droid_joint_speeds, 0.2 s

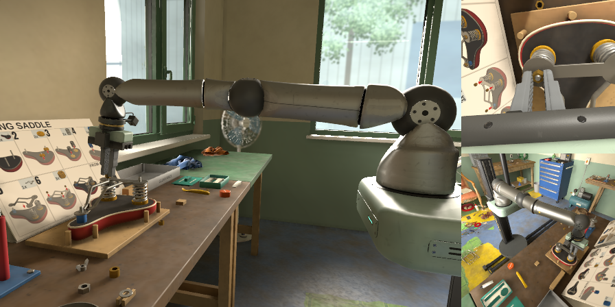R joints 12 85 79 25 -79 83 -76, 805 -1 130, 12 0 -99, -99 2 -12, 13. Torso joints 549. Base. Camera 270 707 313, 24 -96 -15, -97 -25 3

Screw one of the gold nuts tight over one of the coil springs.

[-0.06, 0.10, 0.44, -0.17, -0.42, 0.14, 2.00, 0.90, -0.001, 0.000, 0.000, 0.00]
